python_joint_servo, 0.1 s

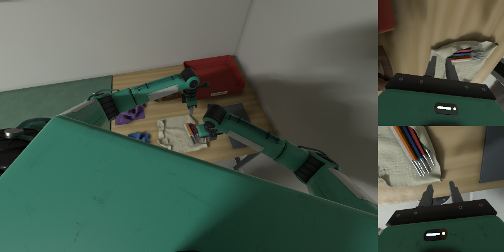R joints 42 16 -78 102 44 -96 50, 424 20 92, 0 0 -100, 49 -87 0, 40. L joints 43 30 -61 88 57 -91 -12, 561 157 88, -11 -6 -99, -86 -49 13, 23. Torso joints 787. Base. Head 18 62. Camera 117 20 778, 44 14 -88, 31 -95 0
right.servo_j([0.739, 0.277, -1.361, 1.786, 0.775, -1.668, 0.864])
right.gripper.move(0.040)
left.servo_j([0.748, 0.515, -1.058, 1.532, 1.001, -1.594, -0.218])
left.gripper.move(0.023)
torso.move(0.787)
base.move(0.000, 0.000, 0.000)
head.move(0.315, 1.082)

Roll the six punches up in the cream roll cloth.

right.servo_j([0.738, 0.277, -1.361, 1.784, 0.774, -1.666, 0.863])
left.servo_j([0.734, 0.536, -1.090, 1.550, 0.974, -1.557, -0.201])
left.gripper.move(0.011)
torso.move(0.788)
head.move(0.313, 1.083)
